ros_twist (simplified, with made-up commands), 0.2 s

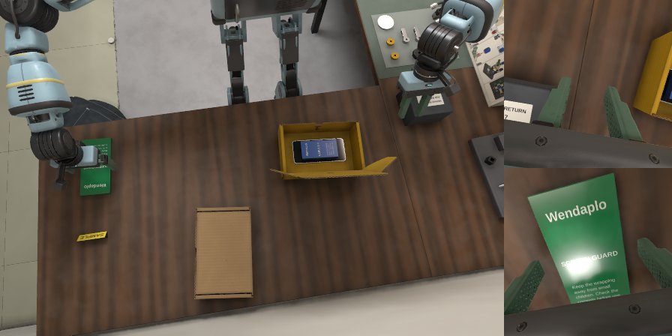R 411 -586 34, 0 0 -100, -8 -100 0, 110. L 424 332 144, 43 -2 -90, -2 -100 1, 40. Base. Camera 747 -172 1008, -26 5 -96, 16 99 1

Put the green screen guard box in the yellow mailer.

right_twist: {linear: {x: 0.007, y: -0.001, z: -0.022}, angular: {x: 0.00, y: 0.00, z: 0.00}}
right_gripper: {position: 0.110}
left_twist: {linear: {x: 0.000, y: 0.000, z: 0.000}, angular: {x: 0.00, y: 0.00, z: 0.00}}
left_gripper: {position: 0.040}
cmd_vel: {linear: {x: 0.000, y: 0.000}, angular: {z: 0.00}}
